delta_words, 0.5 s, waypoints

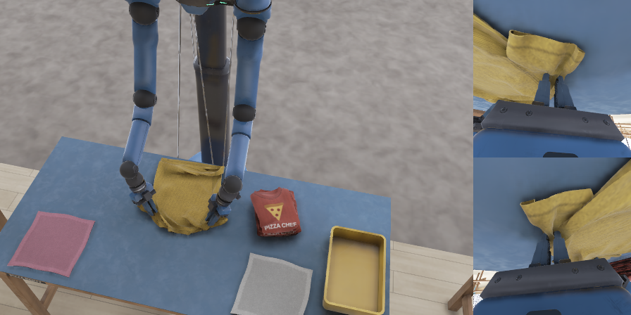R -339 1671 1093, 35 88 -32, 67 0 74, 12. L -89 1671 1046, -42 88 -21, 45 1 -89, 14. Base. Camera 1691, 1 77 64, 100 -1 0

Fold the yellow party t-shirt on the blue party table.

R right 1 down 3 near 1 tipaway 0 close 10 L down 2 near 1 tipaway 0 close 10 B500500500
